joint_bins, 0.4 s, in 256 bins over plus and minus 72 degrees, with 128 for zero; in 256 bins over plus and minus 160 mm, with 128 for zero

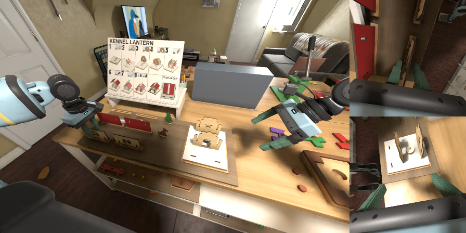R joints 120 53 -82 97 116 -74 -48, 538 -192 957, 0 57 -82, 100 0 0, 110. L joints 123 79 -94 107 90 -89 -62, 448 455 873, -1 0 -100, -100 0 1, 28. Torso joints 356. Base. Head 15 42. Camera 212 22 1263, 72 19 -67, 26 -97 0

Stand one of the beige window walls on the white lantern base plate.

128 128 128 128 128 128 128 255 127 128 128 128 128 129 128 66 128 128 128 128 128 128
